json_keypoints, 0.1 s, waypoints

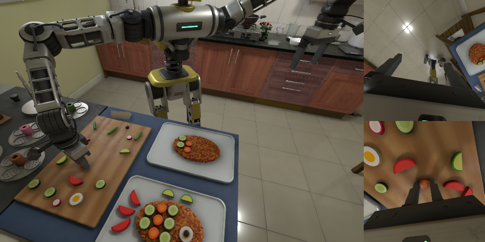R 341 -522 829, 0 0 -100, -85 -52 0, 26. L 439 322 1122, 0 0 -100, 0 -100 0, 110. Base. Camera 776 -356 1357, -65 34 -68, 42 90 5
{"right": {"points": [340.8, -521.9, 948.7, 360.3, -509.4, 828.7, 320.8, -533.7, 828.7]}, "left": {"points": [439.3, 321.5, 1242.1, 439.3, 256.5, 1122.1, 439.3, 386.5, 1122.2]}, "base": [0.0, 0.0, 0.000]}

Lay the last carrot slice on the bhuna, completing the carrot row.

{"right": {"points": [340.7, -521.8, 963.7, 358.9, -510.2, 843.7, 322.2, -532.8, 843.7]}, "left": {"points": [439.6, 321.5, 1241.9, 439.7, 256.5, 1121.9, 439.7, 386.5, 1121.9]}, "base": [-0.1, 0.0, 0.000]}
